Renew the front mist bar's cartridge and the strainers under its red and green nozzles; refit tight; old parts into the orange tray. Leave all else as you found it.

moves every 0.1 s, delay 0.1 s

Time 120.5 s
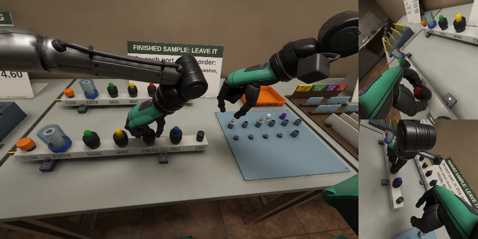C543 R537558323500600500419500559013t515527624i515566625m506544574r490540566l478539560e625526261 L482578317500600500598500478040t516481624i523424625m505426625r490458556l478459551e435510275 E481536

L500500498500552500500t499501500i501501500m501499500r500501504
L500499500500552499500i501501500m500501500l501501506
L500500499500552499500t500499500m500501500r500502503
L501500499500552499500r500502504l501501504
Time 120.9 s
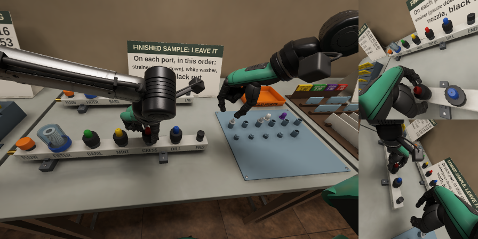C543 R537558322500600500419499559013t515527624i515566625m506544574r490540566l478539560e625525261 L482578317500600500554500416045t515483624i524424625m506423625r490459561l478460556e420505268 E481536

L501500499500552499500l500500502e458507475
L500500499501552499500r500500502
L500499500501551499500r500499501
L499500501500546499500r500499501
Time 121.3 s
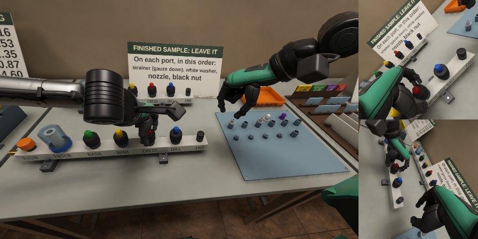C543 R537558323500600500419500559013t515527624i515566625m506544574r490540566l478539560e625526261 L482579317499600500480500402045t515483624i524424625m506423625r490461565l478461559e403509258 E481536

L499499501500541499500r500499501
L499500501500539499500
L500500502501539499500
L500500502501540499500e496537507
